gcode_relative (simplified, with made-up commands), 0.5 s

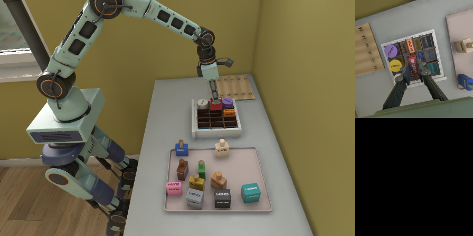R 621 119 967, 17 -1 -98, 0 -100 1, 19. Base. Camera 548 -723 1589, -10 75 -65, 99 4 -10

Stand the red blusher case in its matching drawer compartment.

G91 G1 X0.6 Y-0.6 Z-37.8 A0.0 B0.0 C0.0 S16.1
